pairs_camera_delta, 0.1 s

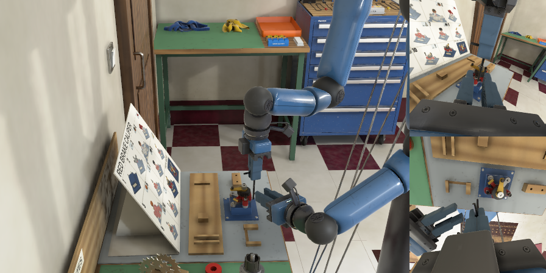R 140 106 1329, 1 88 47, -30 -44 85, 4. L 161 162 1301, -51 -24 83, 86 -25 45, 20. Base. Camera 881, -1 -88 -47

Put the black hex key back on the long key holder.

R: position x=-1 y=+5 z=-9 rotation rx=-0.1 ry=-11.0 rz=-5.9 grip=-4 | L: position x=-9 y=-5 z=+14 | base forward=+0 left=+0 turn_left=+0.0
